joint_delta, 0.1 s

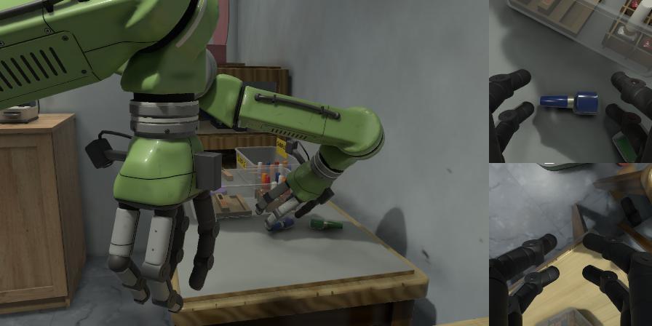R joints -24 -41 86 61 129 137 72, 389 -58 134, -1 0 -100, 17 99 0, 24, tips 18 -20 147, 18 20 147, -18 20 146, -18 -20 146. L joints 11 18 42 18 22 -137 -85, 443 388 50, -55 38 -75, 57 82 0, 77, tips 18 47 147, 18 -46 147, -18 -46 147, -18 46 146. Torso joints 696. Base. Camera 533 -370 337, -21 95 -23, 97 22 1

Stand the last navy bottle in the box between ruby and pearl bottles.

R500500500500500500500501t500500500i500500500m500500500r500500500 L504523510470537484541480t500488500i500512500m500512500r500488500 B500500500
